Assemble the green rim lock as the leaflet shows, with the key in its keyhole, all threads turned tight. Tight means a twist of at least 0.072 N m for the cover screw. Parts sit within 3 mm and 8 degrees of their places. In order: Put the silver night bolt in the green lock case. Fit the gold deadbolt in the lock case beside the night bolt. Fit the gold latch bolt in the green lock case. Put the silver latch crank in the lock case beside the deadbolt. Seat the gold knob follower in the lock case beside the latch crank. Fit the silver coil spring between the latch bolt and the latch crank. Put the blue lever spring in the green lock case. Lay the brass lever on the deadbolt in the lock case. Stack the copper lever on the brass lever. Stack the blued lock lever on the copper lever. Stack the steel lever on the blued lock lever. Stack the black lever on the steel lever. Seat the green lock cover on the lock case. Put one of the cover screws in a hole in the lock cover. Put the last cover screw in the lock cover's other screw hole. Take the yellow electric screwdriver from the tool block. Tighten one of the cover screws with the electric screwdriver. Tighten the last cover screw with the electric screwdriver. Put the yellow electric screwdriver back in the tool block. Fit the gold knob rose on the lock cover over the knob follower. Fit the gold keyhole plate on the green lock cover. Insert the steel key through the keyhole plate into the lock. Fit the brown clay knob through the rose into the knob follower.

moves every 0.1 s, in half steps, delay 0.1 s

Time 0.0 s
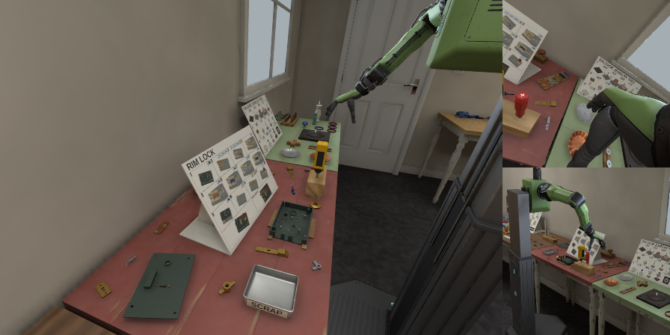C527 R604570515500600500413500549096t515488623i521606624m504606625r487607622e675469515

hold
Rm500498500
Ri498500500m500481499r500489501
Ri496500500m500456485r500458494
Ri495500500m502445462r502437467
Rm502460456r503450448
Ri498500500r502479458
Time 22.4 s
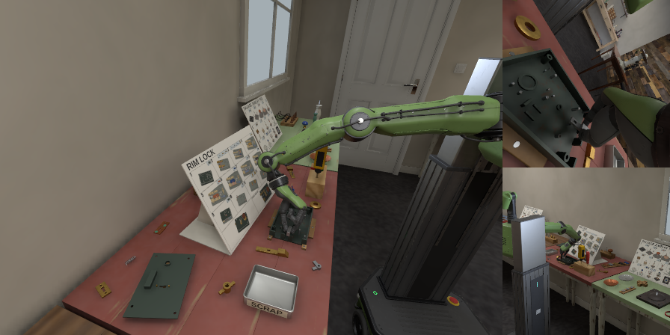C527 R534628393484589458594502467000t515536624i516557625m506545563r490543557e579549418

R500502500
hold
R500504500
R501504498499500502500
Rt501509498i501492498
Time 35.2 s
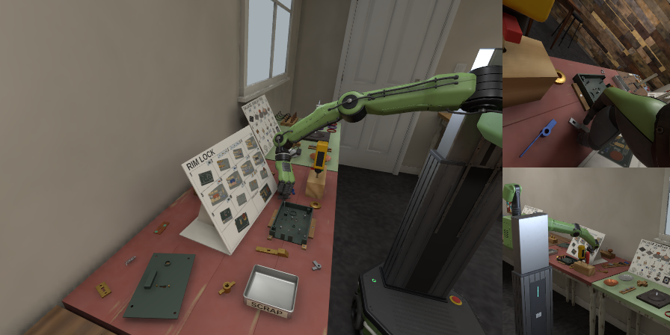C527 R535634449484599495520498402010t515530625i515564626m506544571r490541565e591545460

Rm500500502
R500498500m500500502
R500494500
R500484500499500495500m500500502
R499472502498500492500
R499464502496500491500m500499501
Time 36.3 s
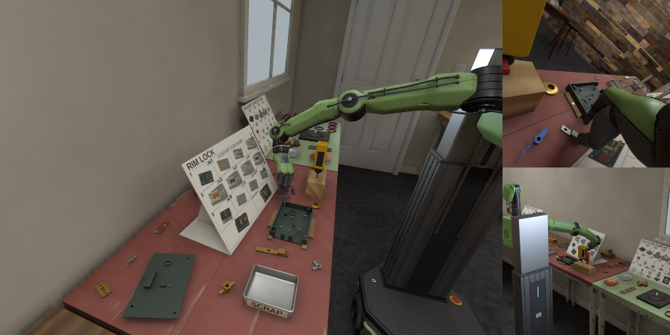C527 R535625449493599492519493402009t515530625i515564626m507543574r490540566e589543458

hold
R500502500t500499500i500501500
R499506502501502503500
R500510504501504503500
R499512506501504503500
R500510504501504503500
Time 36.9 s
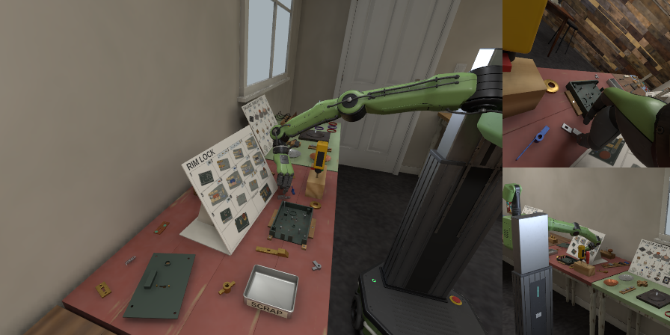C527 R535627450491599492517494402010t515529625i515565626m507543574r490540566e590544459

R500508504
R501504503499502502500
R500502500
hold
hold
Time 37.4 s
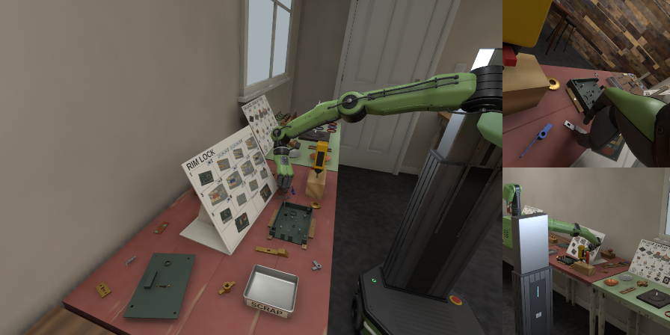C527 R535628451490599492516494401010t515529625i515565626m507543574r490540566e590545459

R500494500
R500482500e500482500
R500466500e500464500
R501458498e500456500
R503466499e500464500
R503482499e500480500
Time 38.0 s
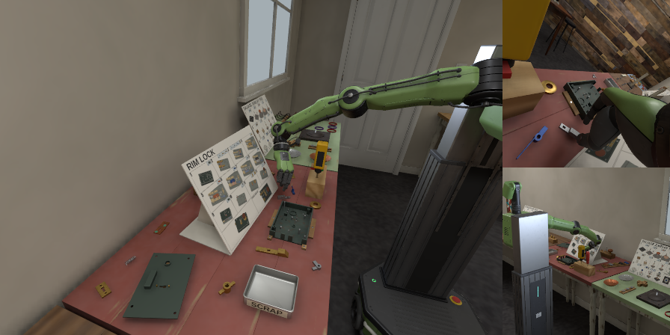C527 R535621450490599492516494401010t515529625i515565626m507543574r490540566e590538459

hold
hold
hold
hold
B499500501
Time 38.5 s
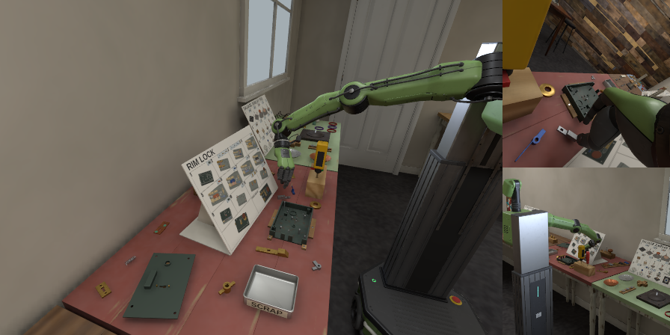C527 R535620451490599492516494401010t515529625i515565626m507543574r490540566e590537459

B491500508
B477500522
B464499535
R502498504 B460499539
B467499531
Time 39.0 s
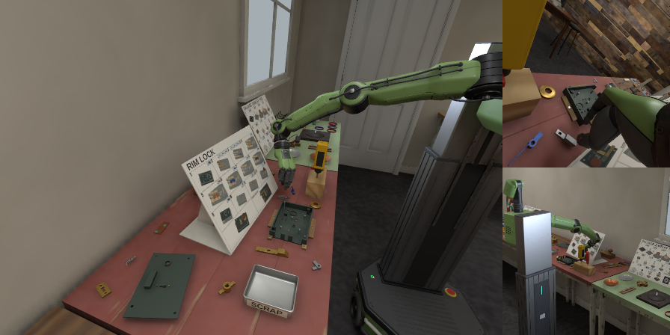C527 R536620448491599491524494403010t515529625i515565626m507543574r490540566e590537461

B482500516
R498502496
hold
hold
hold
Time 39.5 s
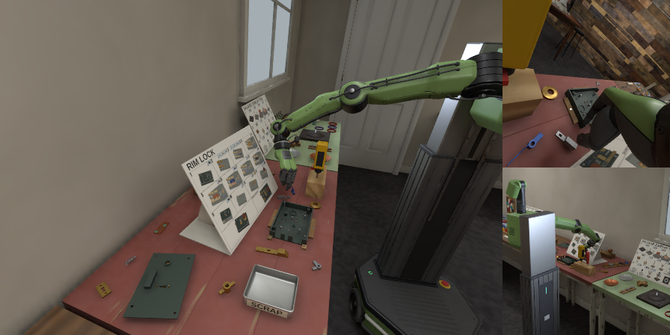C527 R536620447491599491527494404010t515529625i515565626m507543574r490540566e590537462

hold
hold
hold
hold
hold
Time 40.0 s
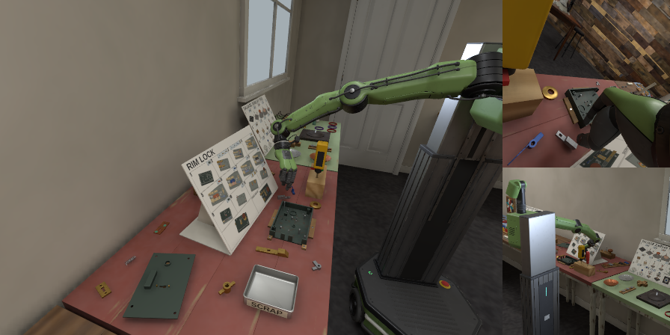C527 R536620447491599491527494404010t515529625i515565626m507543574r490540566e590537462

R498514503502504504500
R497530505502506508500
R497548505504510514500
R497556505504510516500
R501546503503506515500
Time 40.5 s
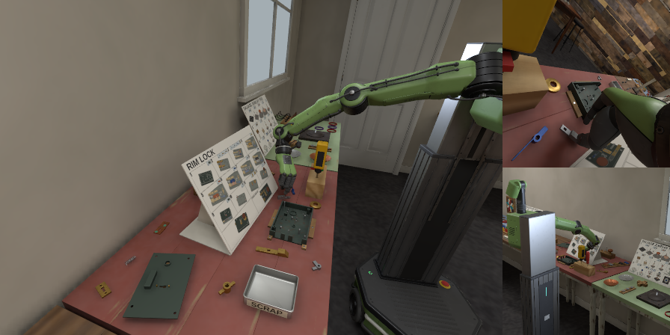C527 R536628448482598494522498402010t515529625i515565626m507543574r490540566e592540464

R502532501500502512500
R500520500500502507500
R500512500500502504500
R500506500
hold
